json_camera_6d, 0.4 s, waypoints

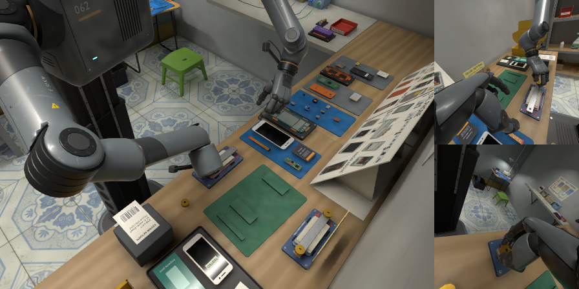R -50 86 944, -3 64 77, 0 -77 64, 17, tips 18 31 123, 25 64 124, 6 65 124, -14 43 56. L 148 -116 952, -48 61 63, -8 -75 66, 38, tips 17 -9 124, 27 -83 125, 6 -44 75, -13 -40 67. Base. Camera 819, 2 -66 -75
{"right": {"position": [-0.050, 0.086, 0.944], "rotation": [-1.000, -0.016, -0.025, -0.004, -0.770, 0.638], "gripper": 0.017, "thumb": [0.018, 0.031, 0.123], "index": [0.025, 0.064, 0.124], "middle": [0.006, 0.065, 0.124], "ring": [-0.014, 0.043, 0.056]}, "left": {"position": [0.148, -0.116, 0.952], "rotation": [-0.873, -0.263, -0.411, -0.085, -0.749, 0.658], "gripper": 0.038, "thumb": [0.017, -0.009, 0.124], "index": [0.027, -0.083, 0.125], "middle": [0.006, -0.044, 0.075], "ring": [-0.013, -0.040, 0.067]}, "base": [0.000, 0.000, 0.000]}

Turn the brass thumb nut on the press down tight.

{"right": {"position": [-0.046, 0.083, 0.946], "rotation": [-0.958, -0.225, 0.176, 0.285, -0.739, 0.610], "gripper": 0.002, "thumb": [0.020, 0.058, 0.111], "index": [0.024, 0.049, 0.119], "middle": [0.006, 0.052, 0.118], "ring": [-0.013, 0.043, 0.056]}, "left": {"position": [0.150, -0.117, 0.953], "rotation": [-0.872, -0.264, -0.412, -0.085, -0.748, 0.658], "gripper": 0.038, "thumb": [0.017, -0.009, 0.124], "index": [0.026, -0.083, 0.125], "middle": [0.006, -0.044, 0.074], "ring": [-0.013, -0.040, 0.067]}, "base": [0.000, 0.000, 0.000]}
